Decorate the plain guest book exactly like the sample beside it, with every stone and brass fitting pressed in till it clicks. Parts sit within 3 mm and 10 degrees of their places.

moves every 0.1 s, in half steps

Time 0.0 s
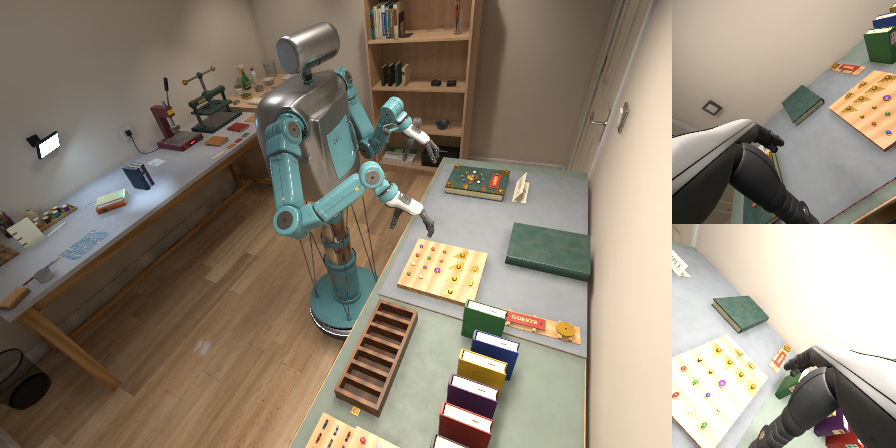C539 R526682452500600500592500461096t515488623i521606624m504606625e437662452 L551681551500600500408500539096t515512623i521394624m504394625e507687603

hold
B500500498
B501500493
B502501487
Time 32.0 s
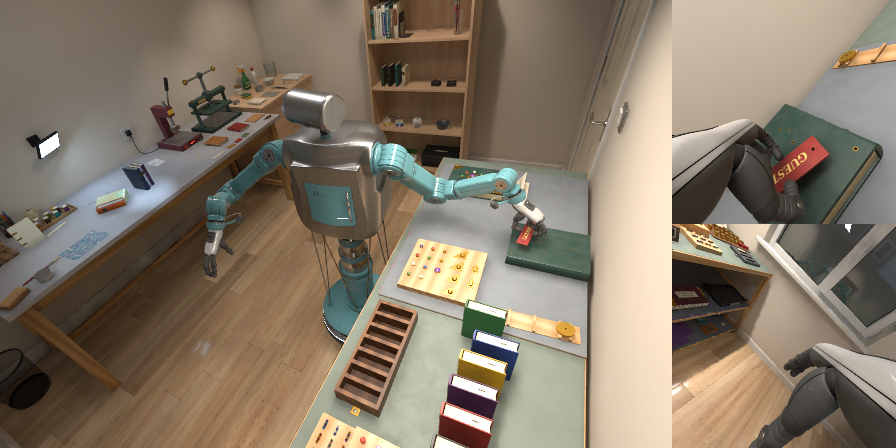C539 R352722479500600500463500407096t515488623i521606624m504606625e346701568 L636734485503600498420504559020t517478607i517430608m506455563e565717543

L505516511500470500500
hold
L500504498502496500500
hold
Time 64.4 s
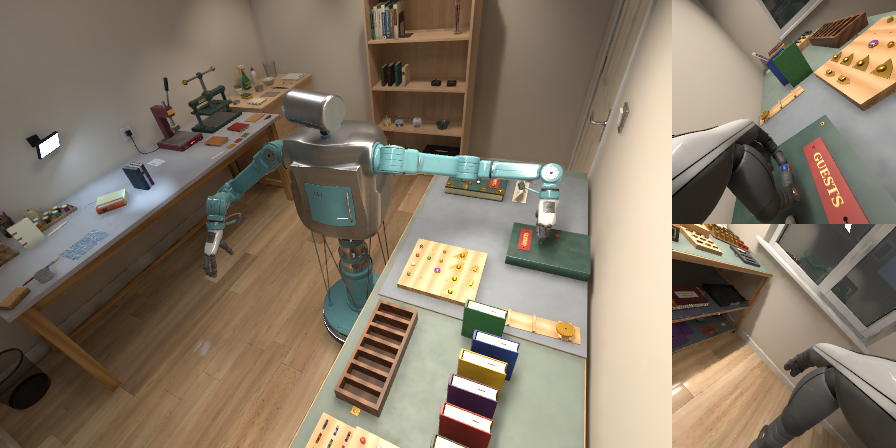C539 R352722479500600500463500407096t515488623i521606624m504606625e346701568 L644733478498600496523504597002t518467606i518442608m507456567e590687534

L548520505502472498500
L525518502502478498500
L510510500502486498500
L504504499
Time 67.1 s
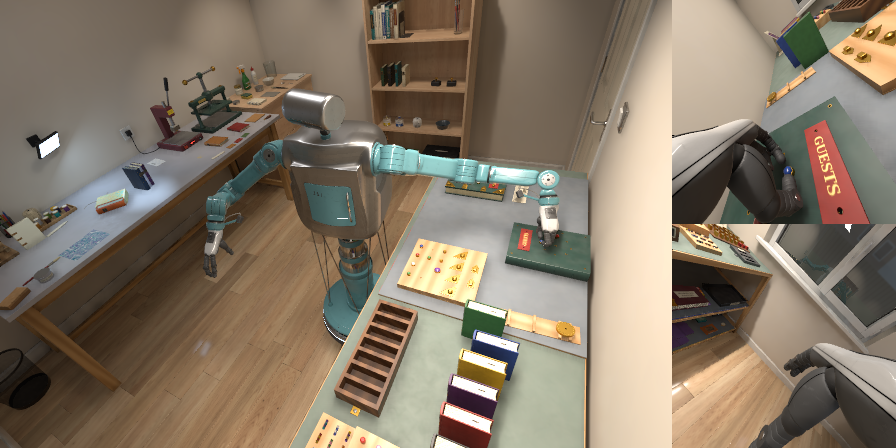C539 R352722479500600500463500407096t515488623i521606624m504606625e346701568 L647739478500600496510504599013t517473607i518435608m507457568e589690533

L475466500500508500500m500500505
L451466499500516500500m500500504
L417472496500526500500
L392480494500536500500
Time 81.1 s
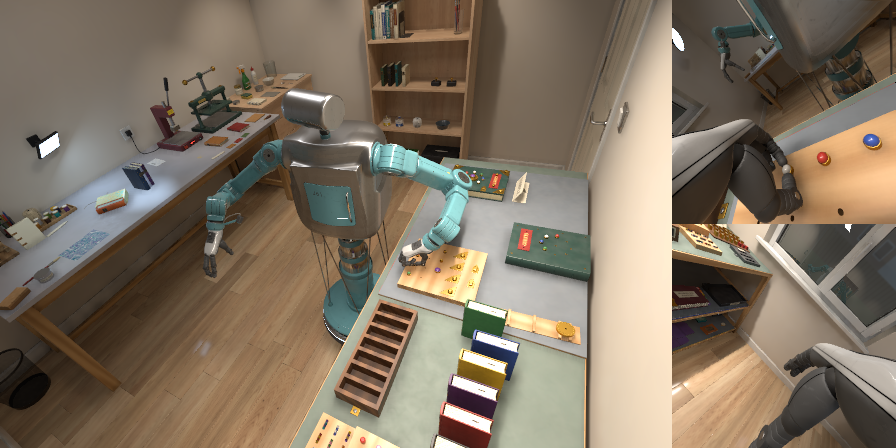C539 R352722479500600500463500407096t515488623i521606624m504606625e346701568 L529747472496600500600504491006t518470606i519442609m506457574e582703531

Li501506499
Li501507499
Lt500497499i500504498
Li500504497m500500497
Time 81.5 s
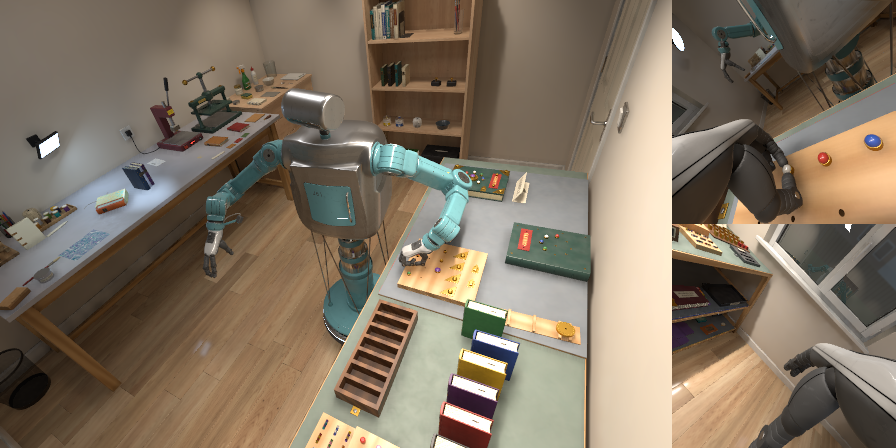C539 R352722479500600500463500407096t515488623i521606624m504606625e346701568 L530747472497600500600503491004t518469606i519445608m506457574e582703531

Lt500496499
Lt500499500i500502500m500500499
Lt500501500i500500501m500500502
Lt500503500i500499501
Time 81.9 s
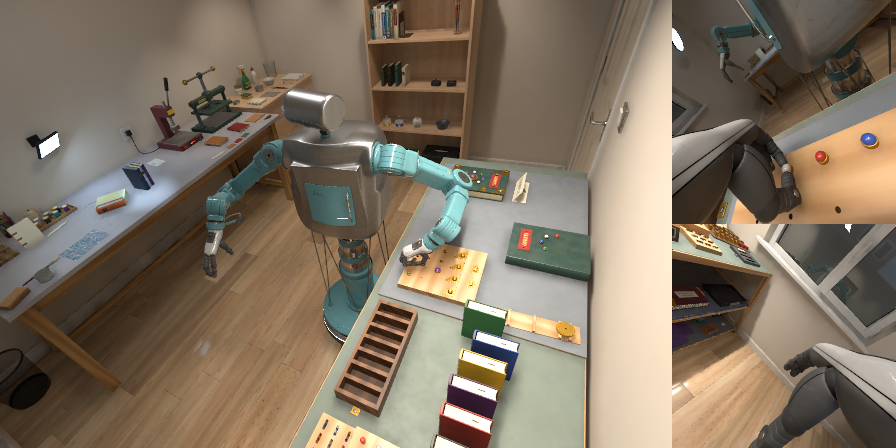C539 R352722479500600500463500407096t515488623i521606624m504606625e346701568 L530747472497600500599503491004t518469606i519444608m506457572e582703532

Lt500503501i500498501
L500502500t500503501i500497501
Lt500504501i500496501
Lt499506501i499495501
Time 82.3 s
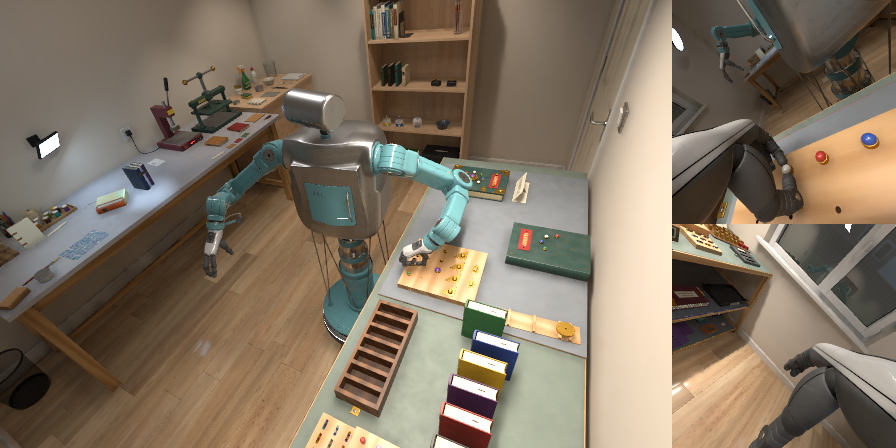C539 R352722479500600500463500407096t515488623i521606624m504606625e346701568 L530747472497600500599503491008t518472606i519442608m506457573e582703531

Lt499506500i499494501
hold
Lt500503500i499496501
Li499494500m500500501
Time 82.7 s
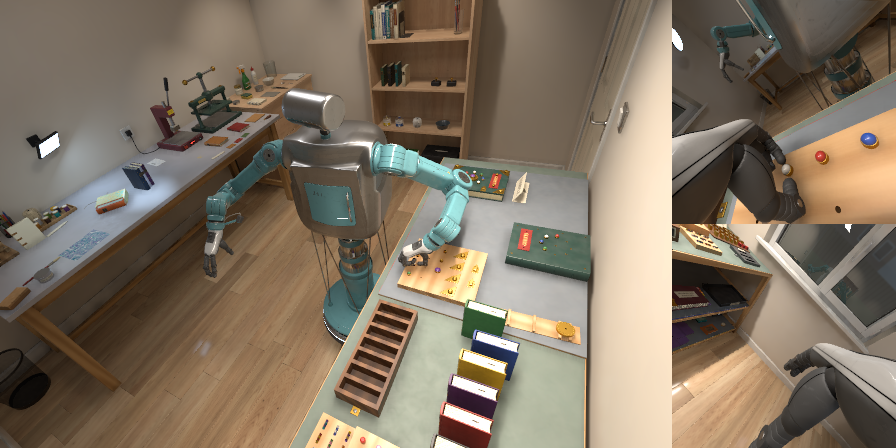C539 R352722479500600500463500407096t515488623i521606624m504606625e346701568 L530747472497600500599503490015t517477606i518438608m506457573e582703531

L501500504t500496501i499496500
L501498504t500496500i499498500
Lt501496500
Lt500499499i500502499
Lt501498499i501504499m500500497
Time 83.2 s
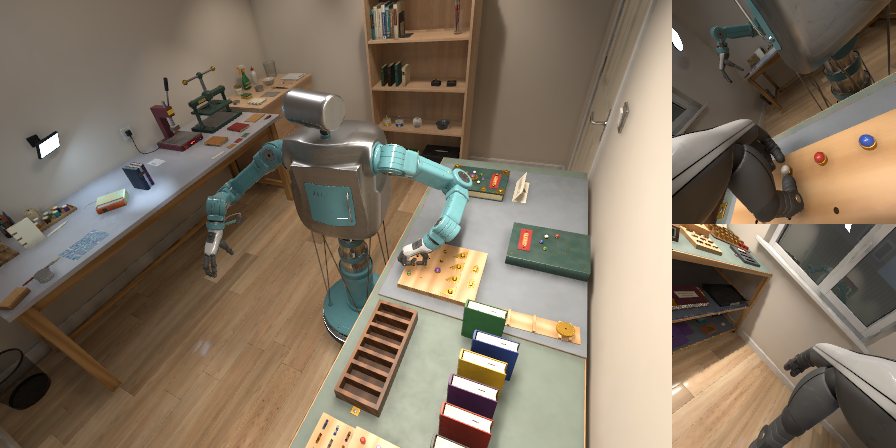C539 R352722479500600500463500407096t515488623i521606624m504606625e346701568 L530747473497600500599503490012t517473606i518435608m506457574e582703532

Lt500499500i500501500m500499500
Lt500498500i500502500m500500499
L500502500t500498501i500503501m500500502
L500504500t500496500i500505500
Lt500496500i500505500
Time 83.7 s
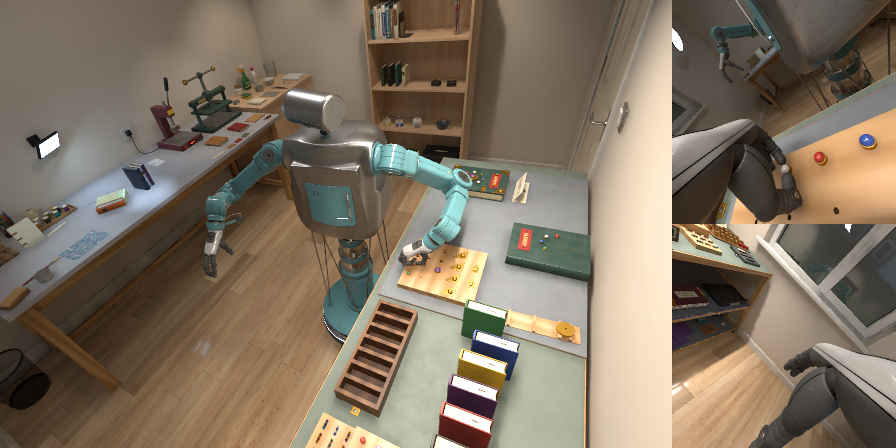C539 R352722479500600500463500407096t515488623i521606624m504606625e346701568 L530747473497600500599503491007t517470606i518439608m506457574e582703532

Lt500496500i500505500
Lt500501500i500505500
Li500501500
Lt500499499i500502499m500500498
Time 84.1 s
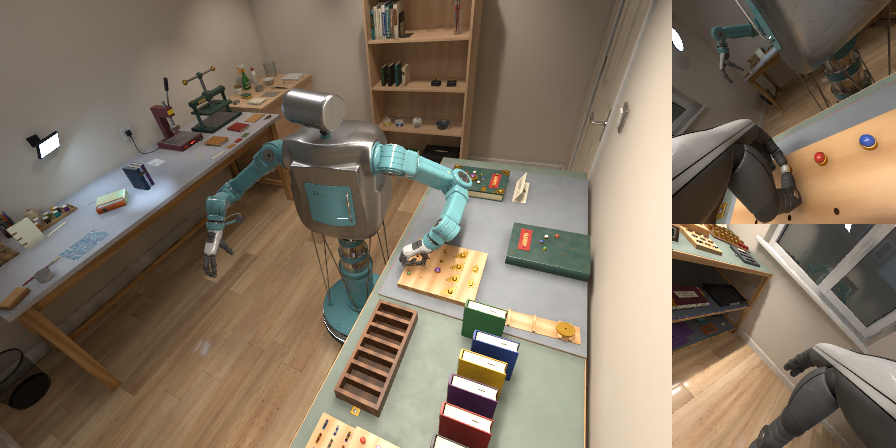C539 R352722479500600500463500407096t515488623i521606624m504606625e346701568 L530747473497600500599503491004t517469606i518443608m506457574e582703532

Li500501499m500500497
Lt501496499m500500497
Li501502499m500500497
Lm500500497
Lm500500497
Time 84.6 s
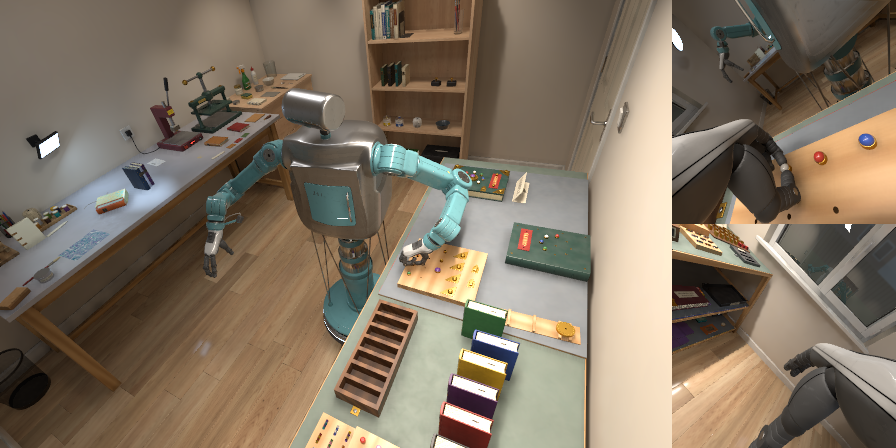C539 R352722479500600500463500407096t515488623i521606624m504606625e346701568 L530748473497600500599503491002t518467606i519442608m506457570e582703532

hold
Li500503499m500499498
L500500502
L500496502
L498492500
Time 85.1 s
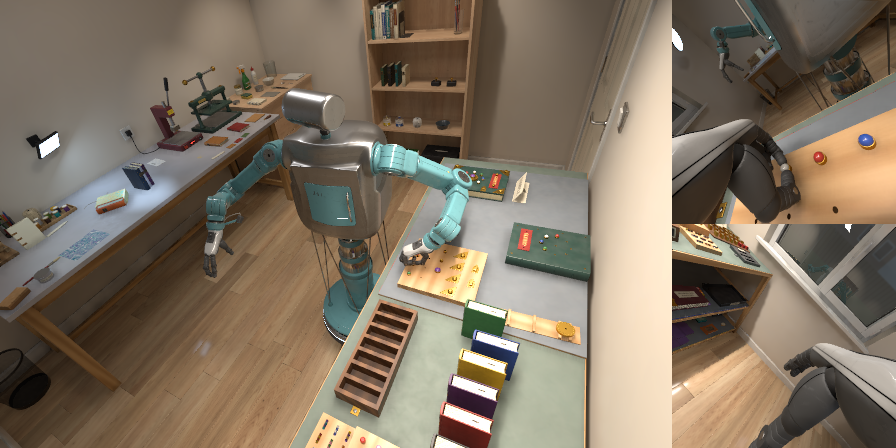C539 R352722479500600500463500407096t515488623i521606624m504606625e346701568 L530747473497600500599503491003t518466606i519442608m506456567e582703532

L498486500
L500476500
L504466499500496500500
L512458499502488500500
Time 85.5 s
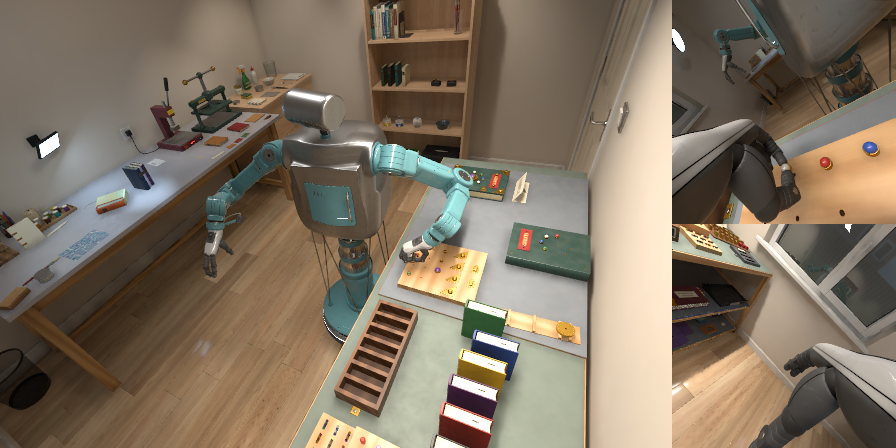C539 R352722479500600500463500407096t515488623i521606624m504606625e346701568 L530742473497600500600503492003t518466606i519442608m506456567e583702532

L534454498502480500500
L571454496500470500500
L601462495500460500500
L618478494500458500500
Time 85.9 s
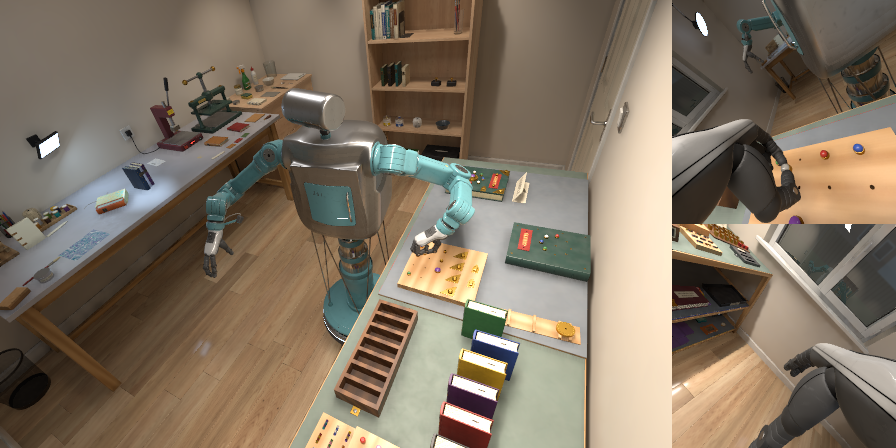C539 R352722479500600500463500407096t515488623i521606624m504606625e346701568 L544733472496600500599504513003t518466606i519442608m506456567e583700539

L621492493500458500500
L623498492500458500500
L623500492500458498500
L624502494500458498500
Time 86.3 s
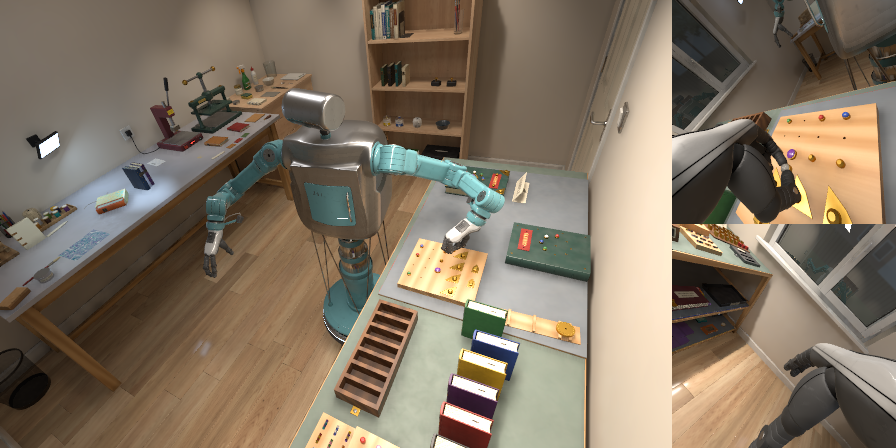C539 R352722479500600500463500407096t515488623i521606624m504606625e346701568 L569732470496600498591504542003t518466606i519442608m506456567e581699545

L624502494502458498500
L623502492502458498500
L623502492500458498500
L623502492500456498500
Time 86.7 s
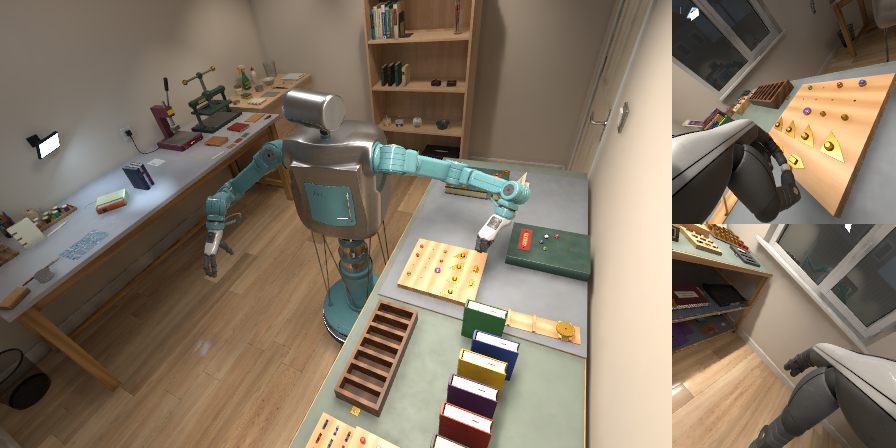C539 R352722479500600500463500407096t515488623i521606624m504606625e346701568 L595732468497600498574504567003t518466606i519442608m506456567e583697543

L623502492500456498500
L623502490502458498500
L625502490502458498500
L625502490500458498500
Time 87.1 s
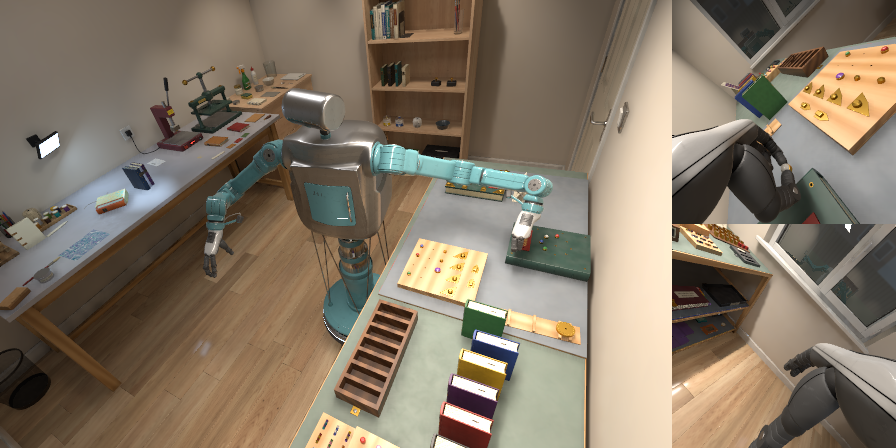C539 R352722479500600500463500407096t515488623i521606624m504606625e346701568 L621732466497600497550504587003t518466606i519442608m506456567e588693535

L621502493500458498500
L613504493502460498500
L605506492501462496500
L585510493501462496500
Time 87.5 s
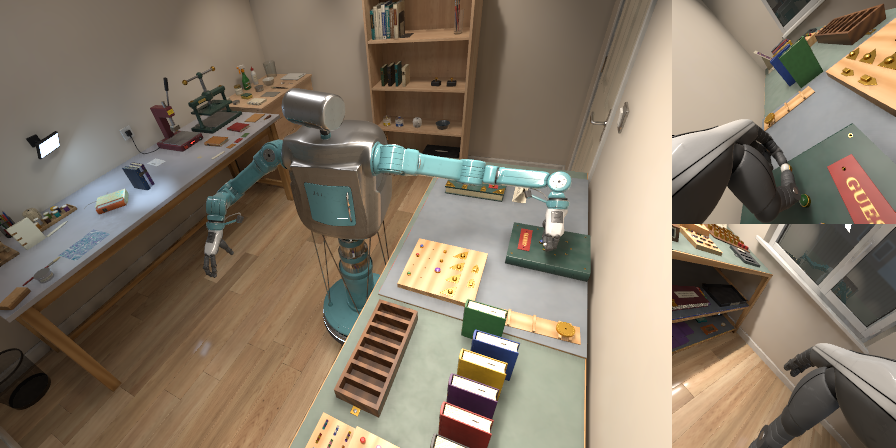C539 R352722479500600500463500407096t515488623i521606624m504606625e346701568 L645732464498600496523505597003t518466606i519442608m506456567e593685521

L563516496502460498500
L538518497502466498500
L520516497502474498500
L508510498502486498500t499499499i500504498
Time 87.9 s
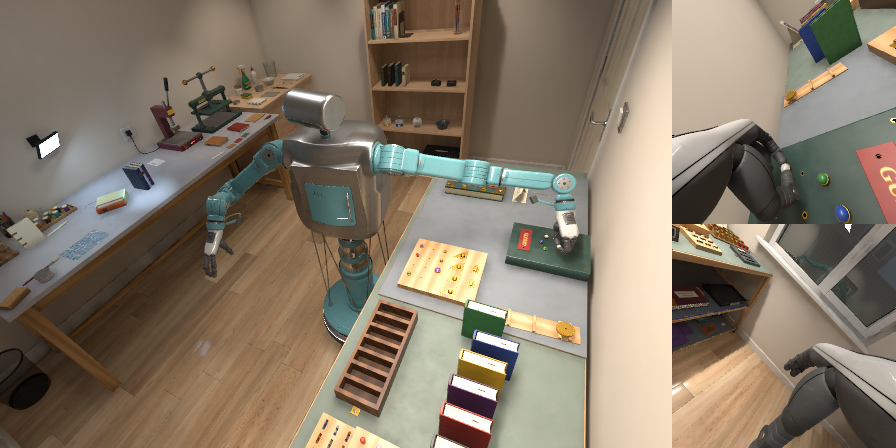C539 R352722479500600500463500407096t515488623i521606624m504606625e346701568 L654735463499600496499504600003t518466606i519442608m506456567e593684518

hold
hold
hold
hold
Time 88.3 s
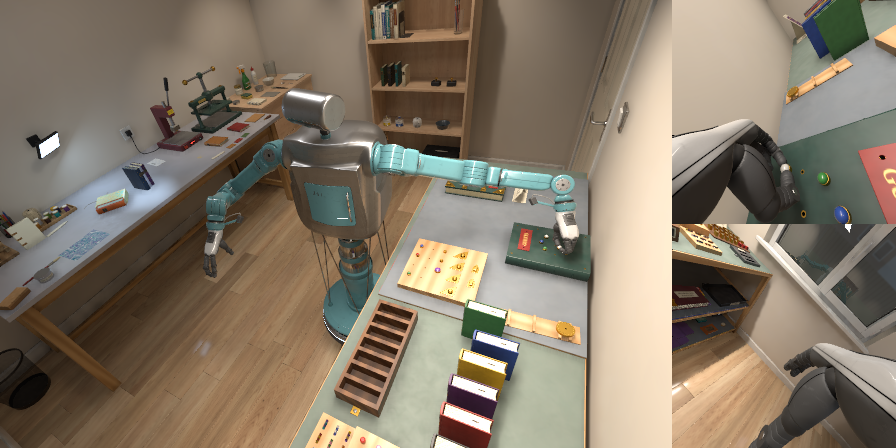C539 R352722479500600500463500407096t515488623i521606624m504606625e346701568 L654736463500600497497503600003t518466606i518442608m506456567e593684519

hold
hold
L491512498
L485524497
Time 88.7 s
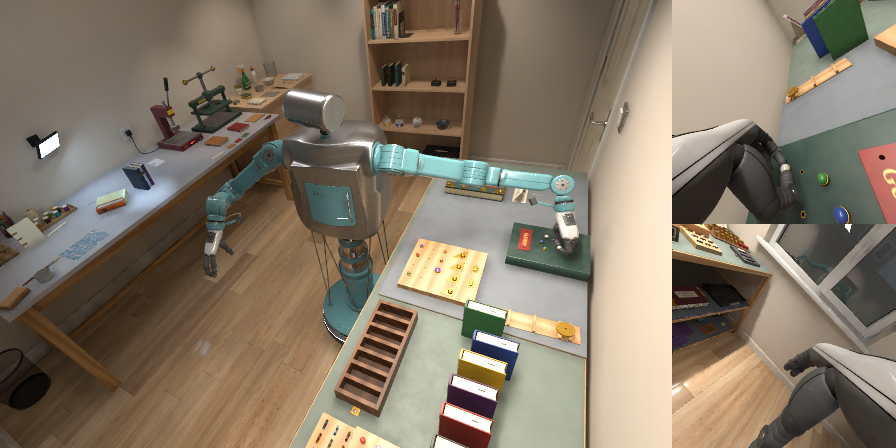C539 R352722479500600500463500407096t515488623i521606624m504606625e346701568 L653737463500600497497503600003t517466606i518442608m506456567e592685519

L489526498500498500500
L496518499
L500514500
L500512500
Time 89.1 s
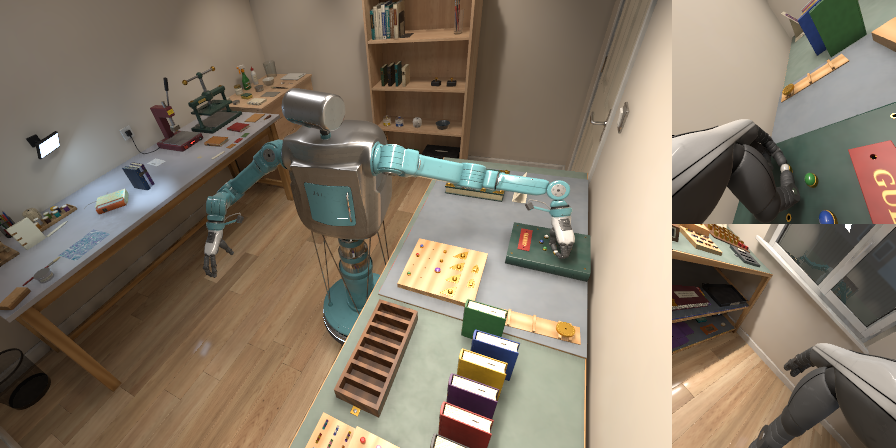C539 R352722479500600500463500407096t515488623i521606624m504606625e346701568 L652741463500600497496503600003t517466606i518442608m506456567e591688520

hold
hold
hold
L500502500i501503499
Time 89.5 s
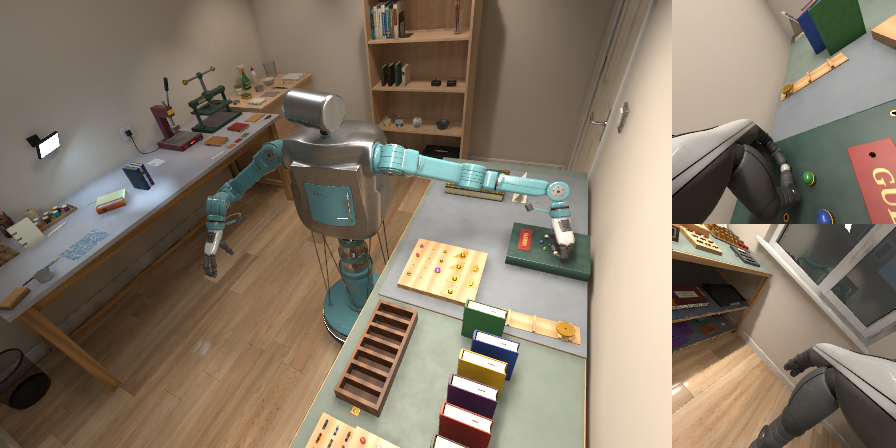C539 R352722479500600500463500407096t515488623i521606624m504606625e346701568 L652742463500600497496503600003t517466606i518442608m506456567e591688520

Lt500499500i500501500
Lt500501500i500499500
L500498500t500502500
L500496500t500502500i500498500
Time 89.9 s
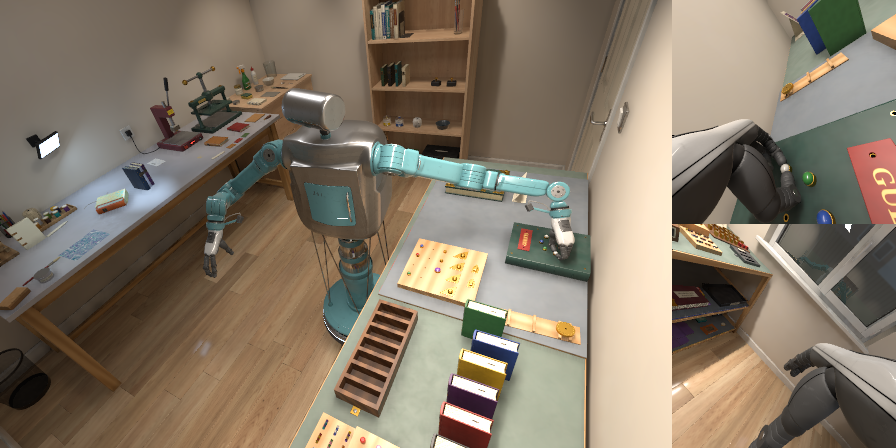C539 R352722479500600500463500407096t515488623i521606624m504606625e346701568 L652742463500600497496503600005t517468606i518441608m506456567e591688520

L500490500t500503500i500497500
L500482500t500505500i499493500m500500501e505488511
L496472501500502500500t500507501i499491499m500501504
L474466504500512500500t500504500m500501505
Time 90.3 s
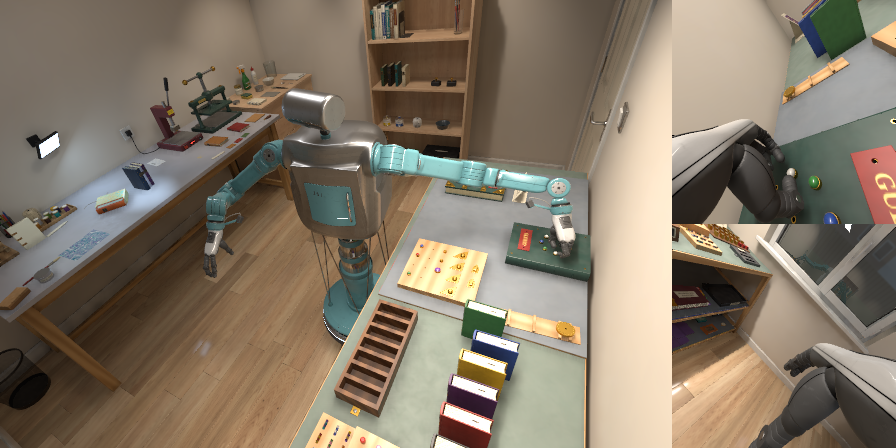C539 R352722479500600500463500407096t515488623i521606624m504606625e346701568 L651737463500600497498503600015t517474607i518433608m506456569e592686522

L448466508500524500500m500500505
L415472513500540500500
L389482515500552502500m500500502
L373490517498556502500
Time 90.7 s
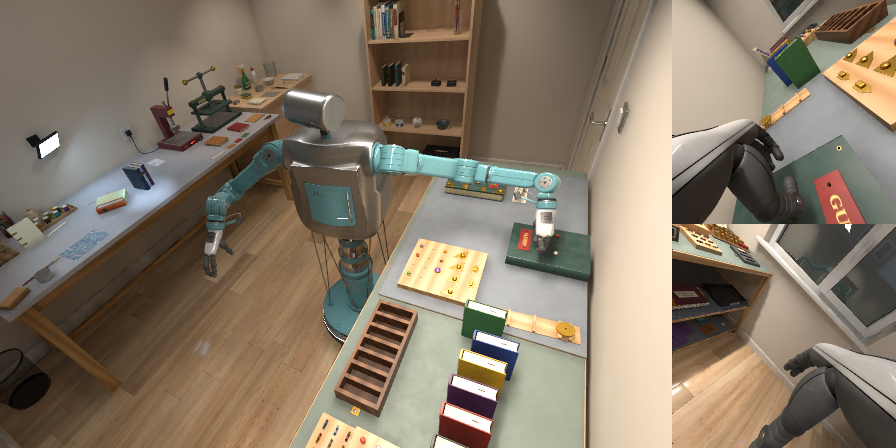C539 R352722479500600500463500407096t515488623i521606624m504606625e346701568 L632732466500600497528503596016t517475606i517431607m506456573e589690533

L369498518498558502500m500500501
L369500518500558502500
L371502517500558502500e480512537
L371502517500558502500
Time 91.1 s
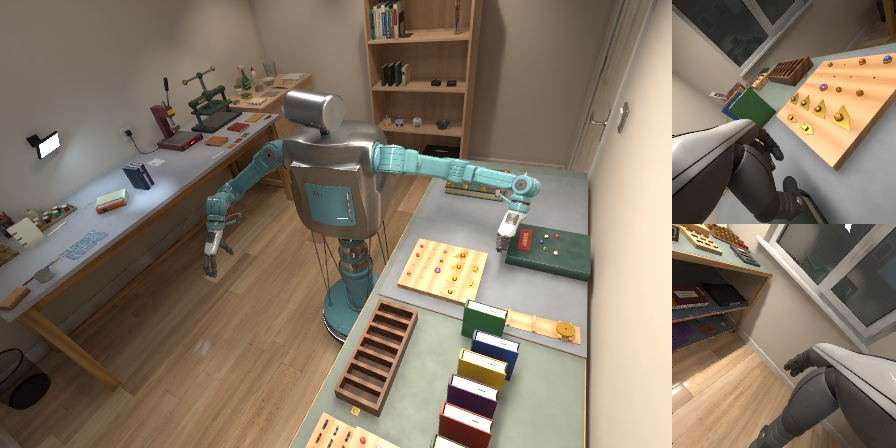C539 R352722479500600500463500407096t515488623i521606624m504606625e346701568 L608732470499600497560503580016t517475606i517431607m506456574e584695544

L369502518501558504500
L369500518501558504500
L371500517500560502500
L371500517500560502500
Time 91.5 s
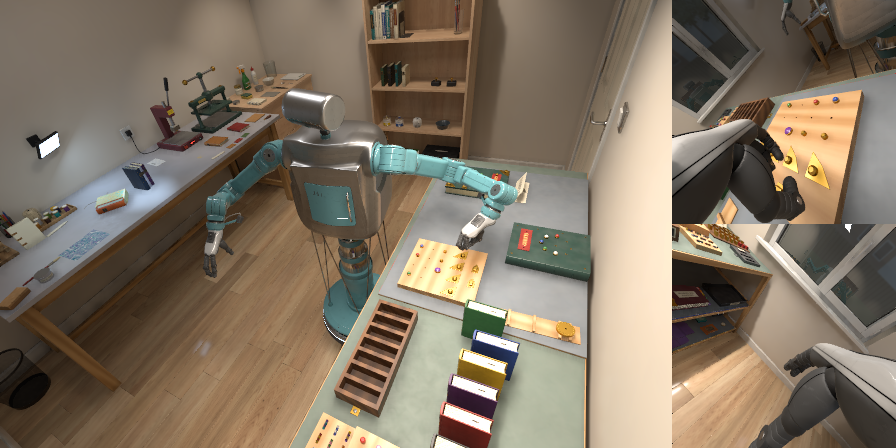C539 R352722479500600500463500407096t515488623i521606624m504606625e346701568 L577732475498600499590502544016t517475606i517431607m506456574e581697548

L371502517500558502500
L370502515500558502500
L370502515500558502500
L373512517501558504500
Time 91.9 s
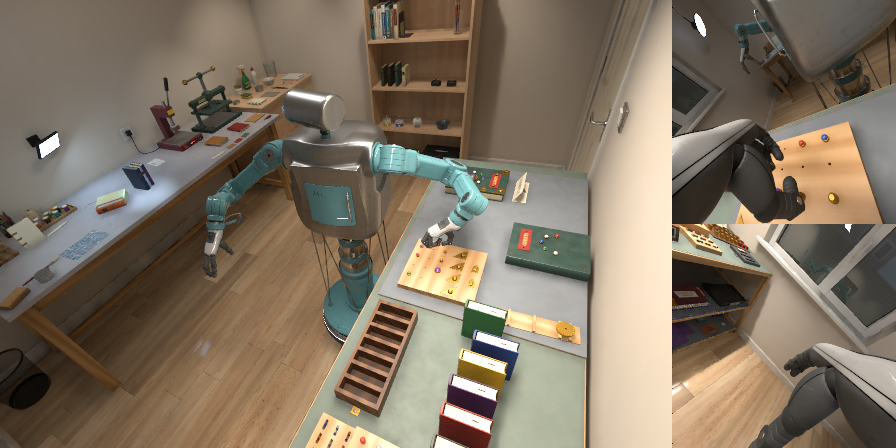C539 R352722479500600500463500407096t515488623i521606624m504606625e346701568 L550733479498600500600502503016t517475606i517431607m506456574e581698546

L382526515501558504500e517504451
L416538509500558502500e521500440
L454542504498556502500e519498438
L482534500500546502500
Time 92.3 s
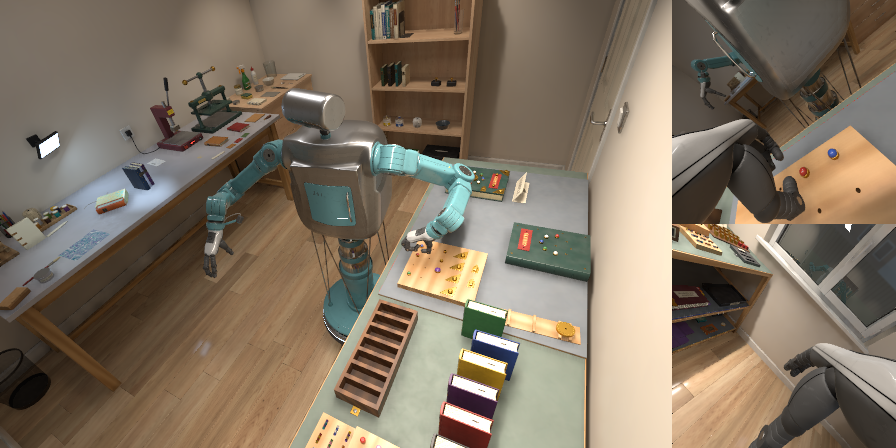C539 R352722479500600500463500407096t515488623i521606624m504606625e346701568 L535740482497600501593503463016t517475606i517431607m506456574e585698534

L496522499500532500500
L500510498500518500500
hold
hold
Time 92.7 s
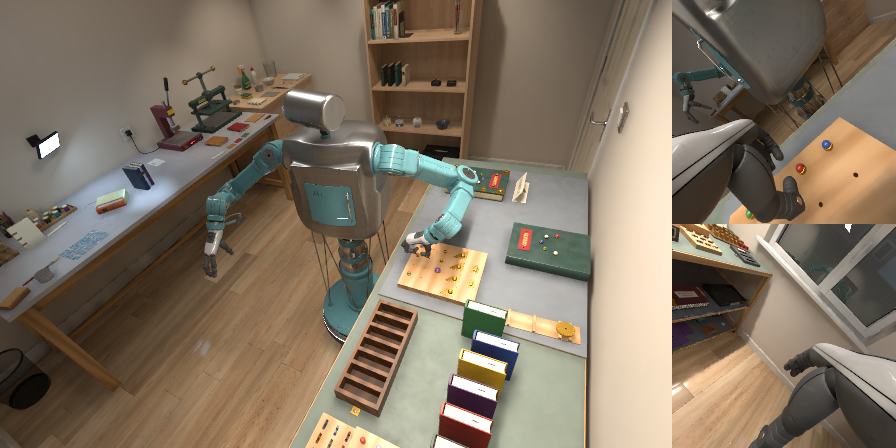C539 R352722479500600500463500407096t515488623i521606624m504606625e346701568 L535742481497600502588503453016t517475606i517431607m506456574e586698529

hold
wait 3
L503512512t500495500i500505500
L507522521
L506526517
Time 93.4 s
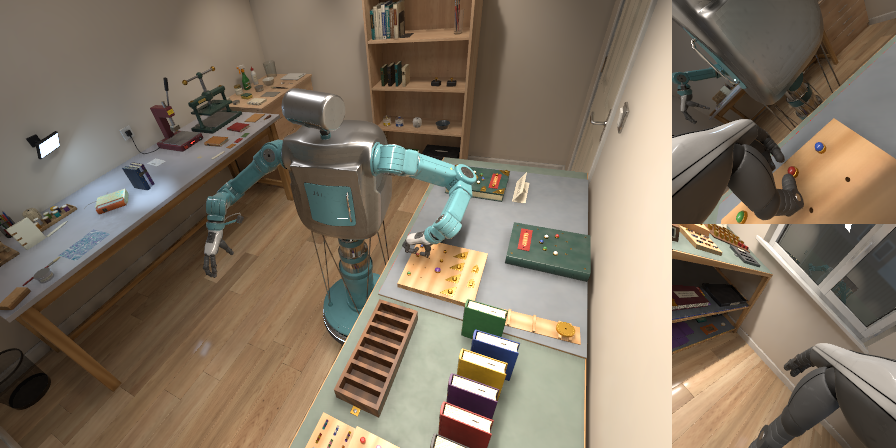C539 R352722479500600500463500407096t515488623i521606624m504606625e346701568 L536745484497600502588503453010t517471606i518435607m506456574e585698531

L503524505i500505500
L500516500t500499500
Lt500498500i500505500
L500502500t500497500i501505500
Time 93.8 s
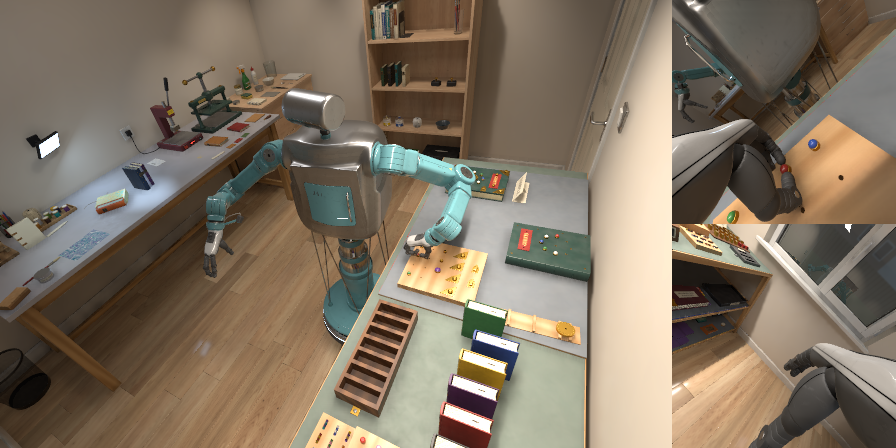C539 R352722479500600500463500407096t515488623i521606624m504606625e346701568 L536748484497600502588503453007t518469606i518439608m506456574e585699533

Lt500497500i501505500
Li501505500
Lt500501500i500501500
Lt500499499i500501499m500500498
Lm500500497
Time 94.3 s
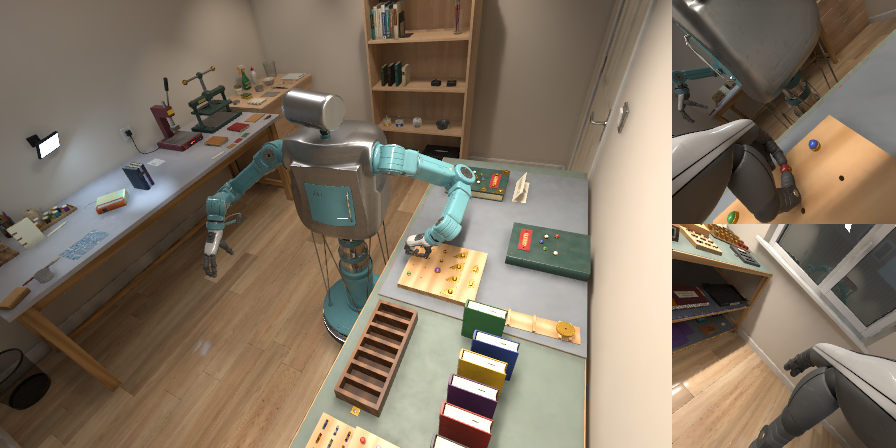C539 R352722479500600500463500407096t515488623i521606624m504606625e346701568 L536748484497600502588503453004t517468606i519443608m506456574e585699533

Lt500497499i500502499m500500497
Li500503499m500500497
hold
Lm500500497
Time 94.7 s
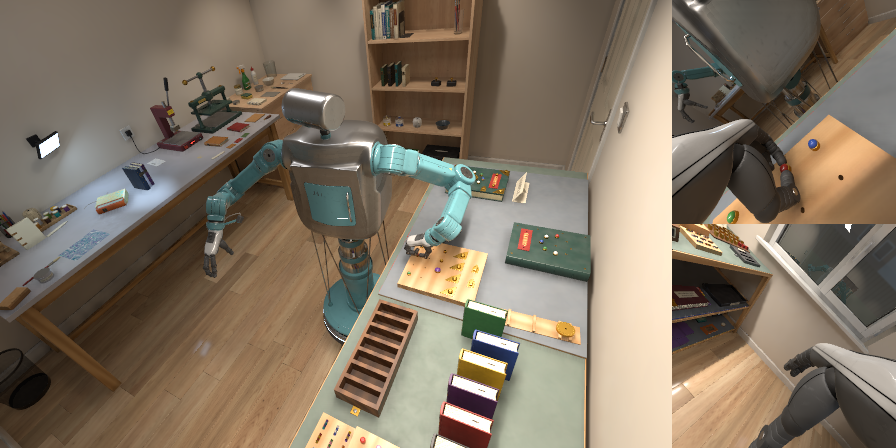C539 R352722479500600500463500407096t515488623i521606624m504606625e346701568 L536748484497600502588503453003t518466606i518442608m506456569e585699533

hold
L500500500
L500498500
L500494500
L500490500
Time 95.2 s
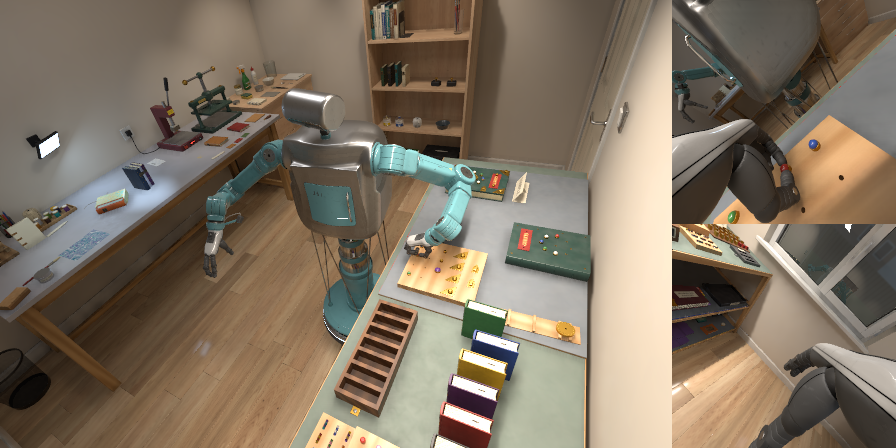C539 R352722479500600500463500407096t515488623i521606624m504606625e346701568 L536747484497600502588503453002t518466606i518442608m506456568e585698533

L500484500
L500476500
L504466499500494500500
L514458499500482500500
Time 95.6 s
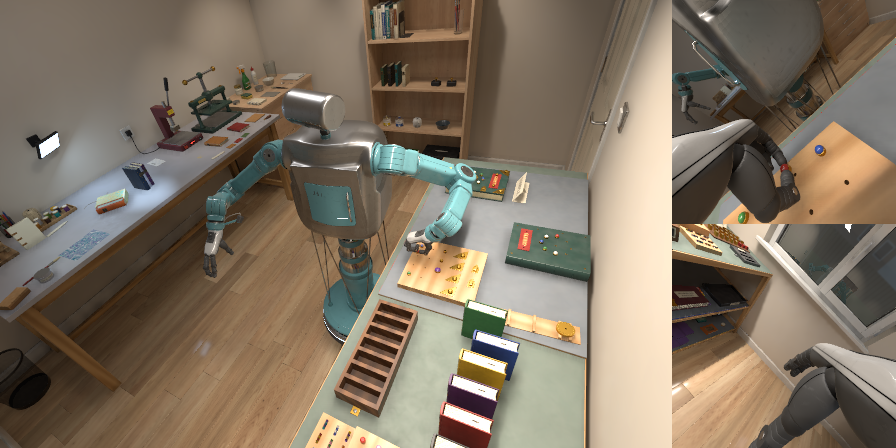C539 R352722479500600500463500407096t515488623i521606624m504606625e346701568 L536742484497600502589503455002t518466606i518442608m506456568e586697533

L542452495500466500500
L579452488500450500500
L609464485500440500500
L624482484500438500500
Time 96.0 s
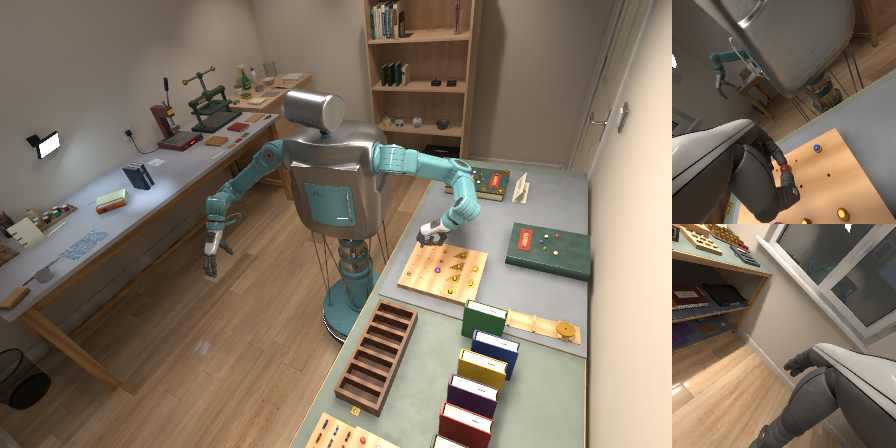C539 R352722479500600500463500407096t515488623i521606624m504606625e346701568 L551733482497600501599503486002t518466606i518442608m506456568e583696543

L627496483500438500500
L627500481500438500500
L627502481500438498500
L627502483500438498500
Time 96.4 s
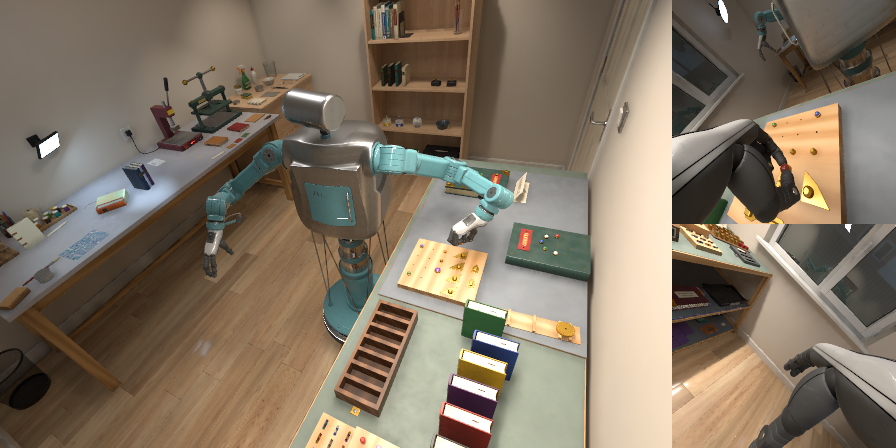C539 R352722479500600500463500407096t515488623i521606624m504606625e346701568 L577732477496600499595504530002t518466606i518442608m506456568e582696547

L627502483500438498500
L627502481500438498500e513488487
L627502481502438498500e518484479
L627500481502438498500e518484473
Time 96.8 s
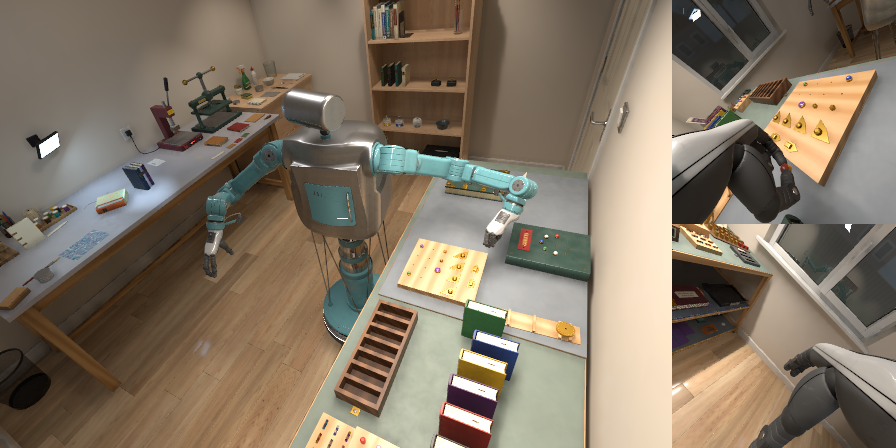C539 R352722479500600500463500407096t515488623i521606624m504606625e346701568 L604732473496600498573504569002t518466606i518442608m506456568e584694544

L627500481500438498500e520484469
L627502481500438498500
L629502481501436496500
L629502479501436496500
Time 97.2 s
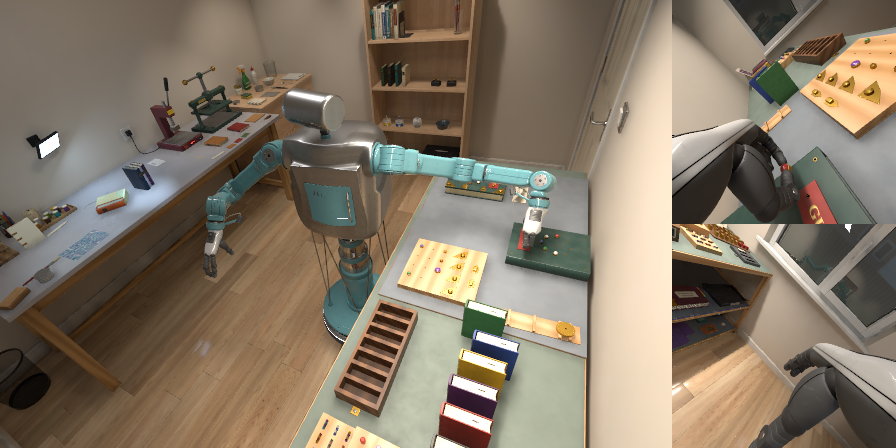C539 R352722479500600500463500407096t515488623i521606624m504606625e346701568 L630732469498600497535504594002t518466606i518442608m506456568e589690536

L627502481502438498500
L625504482502440498500
L609508483501440496500
L581516488501438496500
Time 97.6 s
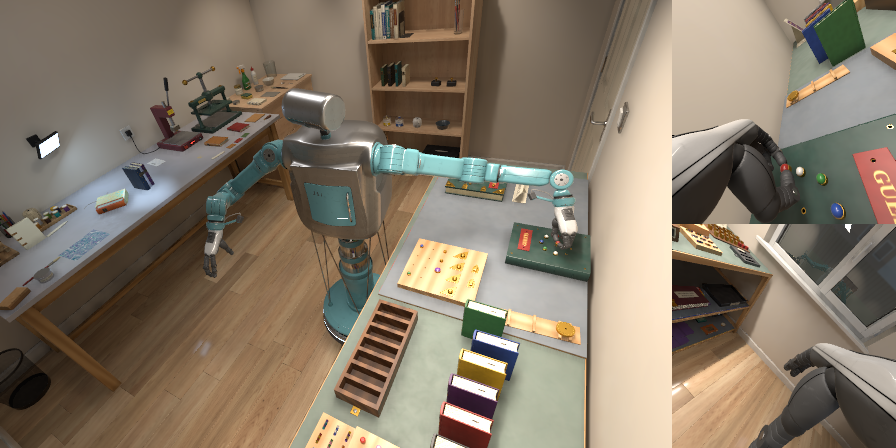C539 R352722479500600500463500407096t515488623i521606624m504606625e346701568 L655732465499600496492504600002t518466606i518442608m506456568e593683521

L554518492501442496500
L530516495502454498500
L512512497500470498500
hold
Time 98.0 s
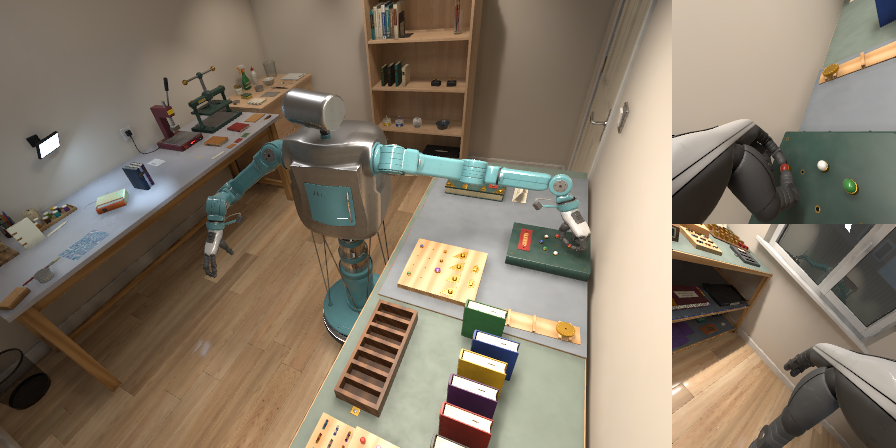C539 R352722479500600500463500407096t515488623i521606624m504606625e346701568 L662736464501600497460503591002t518466606i518442608m506456568e592685522

hold
hold
hold
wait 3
L495514495
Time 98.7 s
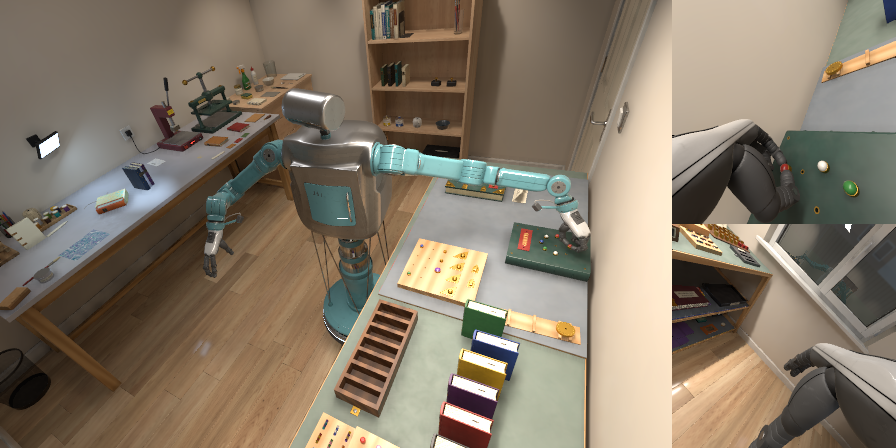C539 R352722479500600500463500407096t515488623i521606624m504606625e346701568 L662736464501600496459504591002t518466606i518442608m506456568e592685523

L490528490
L490526492
L497518497
L500514500
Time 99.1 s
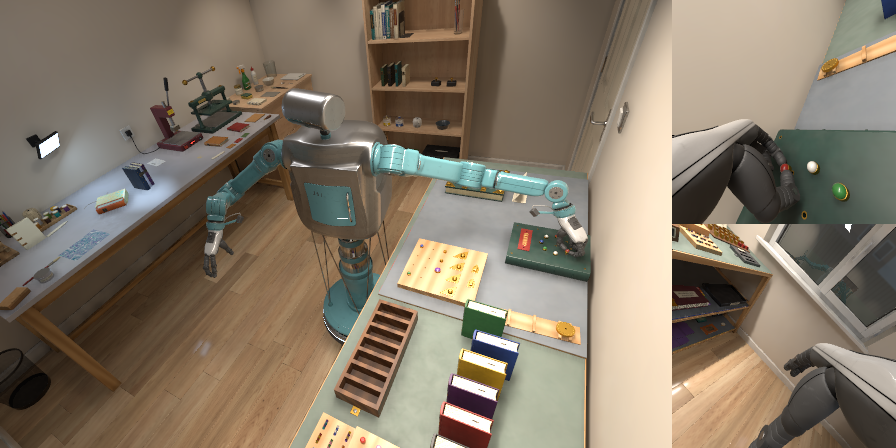C539 R352722479500600500463500407096t515488623i521606624m504606625e346701568 L661741462501600497459504591002t518466606i518442608m506456568e591688522

L500512500
hold
hold
hold
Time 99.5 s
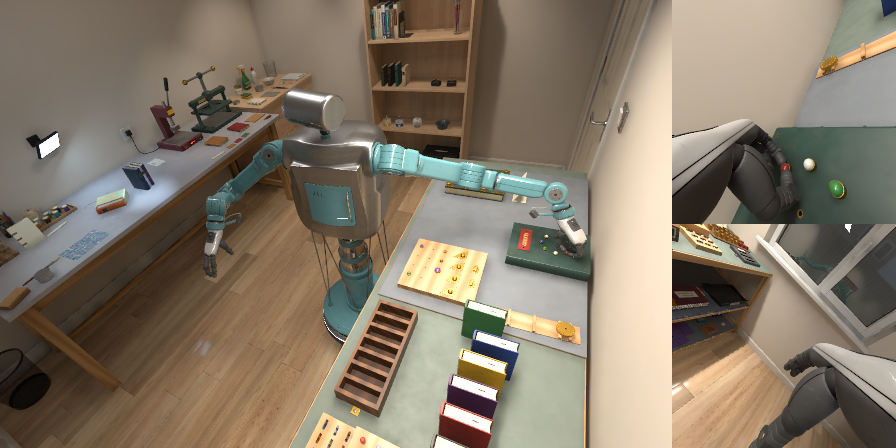C539 R352722479500600500463500407096t515488623i521606624m504606625e346701568 L661742462501600496459504591002t518466606i518442608m506456568e591689522

hold
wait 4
L500502500t500499500i500502499
Lt500501500i500501500
Li500499500
